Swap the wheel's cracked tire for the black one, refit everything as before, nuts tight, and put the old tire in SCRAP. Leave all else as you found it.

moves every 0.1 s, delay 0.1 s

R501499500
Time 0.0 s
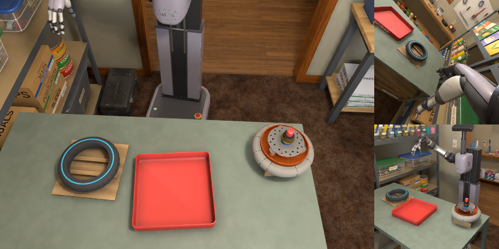C554 R397659470500600500480500402080t513490603i518589604m503590605r489590602e380650555

R501497500
R501490500e500491500
R502481500e500482500
R502471501e500474500
R502465501e501469499
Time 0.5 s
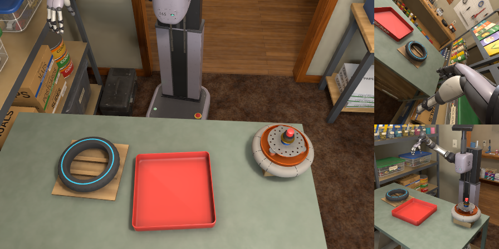C554 R397656470500600500480500402080t513490603i518589604m503590605r489590602e380648555

R501465501e501468499
R501467500e501469500
R501471500e500471500
R501475500e499474501
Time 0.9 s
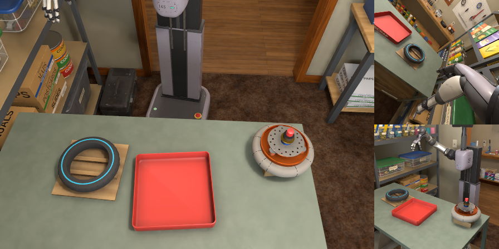C554 R397646470500600500480500402080t513490603i518589604m503590605r489590602e380638555

R502482500e498480502
hold
hold
R501499500
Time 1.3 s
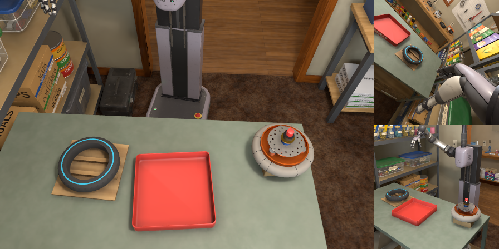C554 R397639470500600500480500402080t513490603i518589604m503590605r489590602e380631555

hold
hold
hold
B502505501
B504513502
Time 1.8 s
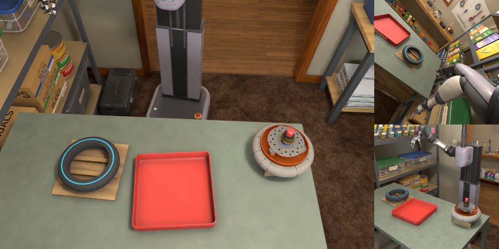C554 R397639470500600500480500402080t513490603i518589604m503590605r489590602e380631555

B507522504
B510529506
B513537507
B515545508
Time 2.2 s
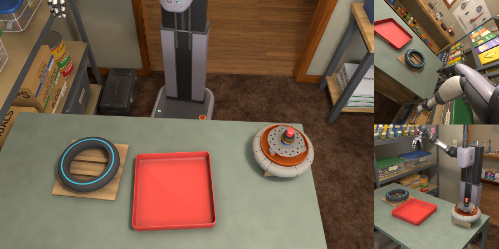C554 R407639464500600500482500402080t513490603i518589604m503590605r489590602e388630550

B517551510
B519556511
B520561512
B521565512
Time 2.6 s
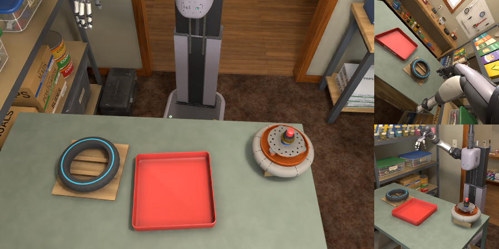C554 R431639450500600500485500401080t513490603i518589604m503590605r489590602e408631536

B522567513
B523568513
B523568513
B522567513
